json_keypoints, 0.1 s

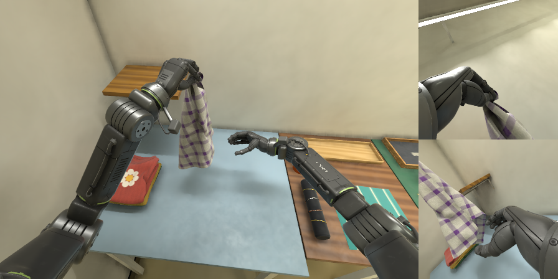R 588 -40 211, -36 90 -26, 92 38 6, 50, tips 13 8 105, 18 70 106, 3 71 106, -10 71 102, -23 72 91. L 576 79 476, 78 -46 -42, -36 21 -91, 0, tips 11 -37 103, 18 -33 102, 5 -45 107, -8 -36 47, -18 -35 42. Base. Camera 135 7 706, 69 6 -72, 9 -100 0
{"right": {"points": [630.3, -148.0, 241.7, 555.4, -53.4, 209.0, 619.8, -26.8, 212.8], "thumb": [12.9, 8.1, 104.8], "index": [17.6, 70.4, 105.7], "middle": [2.9, 70.7, 105.6], "ring": [-10.4, 70.8, 102.0], "little": [-22.8, 72.5, 91.5]}, "left": {"points": [482.3, 134.3, 526.6, 572.4, 81.2, 466.9, 579.7, 77.0, 485.0], "thumb": [11.1, -37.0, 103.3], "index": [18.1, -33.4, 102.1], "middle": [5.3, -44.6, 107.4], "ring": [-8.0, -35.7, 46.9], "little": [-18.3, -35.2, 42.5]}, "base": [0.0, 0.0, 0.000]}

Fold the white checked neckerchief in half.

{"right": {"points": [647.6, -138.4, 231.1, 568.7, -43.7, 210.0, 632.9, -16.1, 209.9], "thumb": [12.9, 8.0, 104.8], "index": [17.6, 70.6, 105.7], "ring": [-10.4, 71.0, 102.0], "little": [-22.8, 72.7, 91.4]}, "left": {"points": [482.2, 134.4, 526.6, 572.3, 81.3, 466.9, 579.6, 77.0, 485.1], "thumb": [18.2, -72.0, 79.3], "index": [11.9, -20.9, 93.9], "middle": [2.3, -20.5, 90.9], "ring": [-8.1, -35.1, 47.5], "little": [-17.7, -34.4, 43.1]}, "base": [0.1, 0.1, 0.000]}
